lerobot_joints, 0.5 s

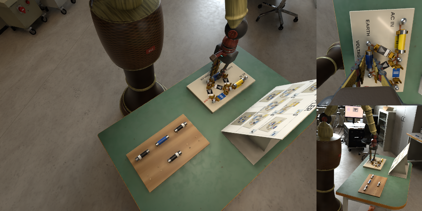R joints -22 31 41 87 0 21 -67, 524 202 909, -1 0 -100, 100 -2 -1, 26. Torso joints 409. Base. Camera 811 -371 1629, -40 26 -88, 60 80 -4
{"j1.pos": -22.1, "j2.pos": 31.4, "j3.pos": 40.7, "j4.pos": 86.9, "j5.pos": 0.3, "j6.pos": 21.1, "j7.pos": -67.1, "grip.pos": 19, "t1.pos": 408.9, "forward.pos": 0.0, "left.pos": 0.0, "turn_left.pos": 0.0}

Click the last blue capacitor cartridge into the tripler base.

{"j1.pos": -14.3, "j2.pos": 26.1, "j3.pos": 39.9, "j4.pos": 90.5, "j5.pos": 0.3, "j6.pos": 23.7, "j7.pos": -74.9, "grip.pos": 25, "t1.pos": 408.9, "forward.pos": 0.0, "left.pos": -0.1, "turn_left.pos": 0.0}
